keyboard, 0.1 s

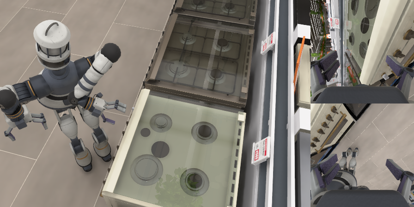R -533 1031 601, 0 100 0, -87 0 -49, 120. L -185 1175 773, 86 50 -12, -51 86 -6, 120. Camera 1303, -1 81 59, 100 1 0

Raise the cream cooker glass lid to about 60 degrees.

L> d1 f9 s3 i1 e2 l4
